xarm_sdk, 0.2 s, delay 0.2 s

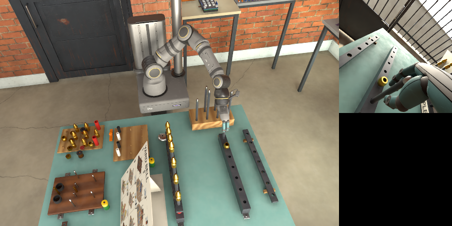R 461 304 124, 8 3 -100, 98 -18 7, 18, tips 13 24 104, 20 55 105, 5 56 105. Base. Camera 1207 -4 1070, -68 5 -73, 12 99 -5
arm.set_servo_cartesian([460.6, 304.1, 124.5, 175.8, -2.7, 79.9])
arm.set_gripper_position(194)
arm.move_thumb(12.8, 24.3, 103.9)
arm.move_index(20.0, 54.9, 104.9)
arm.move_middle(4.9, 55.7, 104.7)
base.move(0.0, 0.0, 0.0)

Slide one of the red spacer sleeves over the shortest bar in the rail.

arm.set_servo_cartesian([460.5, 304.1, 160.5, 175.8, -2.7, 79.9])
arm.set_gripper_position(228)
arm.move_thumb(12.7, 22.6, 104.7)
arm.move_index(20.0, 56.0, 105.3)
arm.move_middle(4.9, 56.5, 105.1)
base.move(0.0, -0.1, 0.0)
